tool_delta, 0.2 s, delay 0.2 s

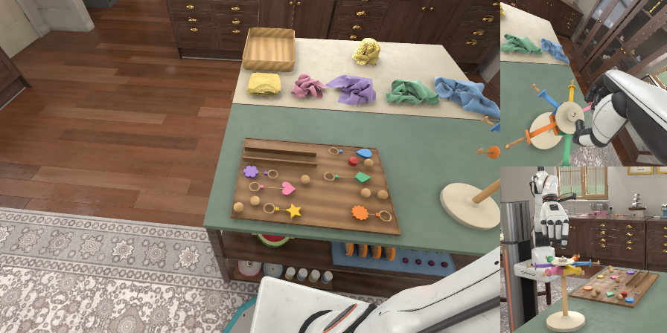R 735 397 401, 2 100 1, 81 -2 58, 33, tips 22 28 160, 23 102 158, 9 62 105, -14 57 94, -31 55 85. Base. Camera 1513, 0 79 62, 100 0 0

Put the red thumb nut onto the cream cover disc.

R500501487500500500497t501502498i500500500m500500500r500500500l500500500 B500500500
